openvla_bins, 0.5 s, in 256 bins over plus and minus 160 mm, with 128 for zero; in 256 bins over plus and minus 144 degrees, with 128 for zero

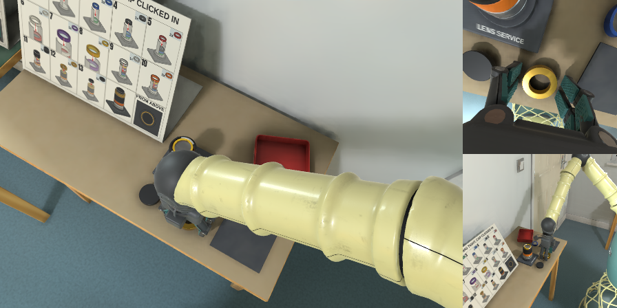R -90 131 712, -8 41 91, 88 45 -13, 72. Camera 1460, 8 -41 -91

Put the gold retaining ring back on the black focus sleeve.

128 128 128 128 128 128 102
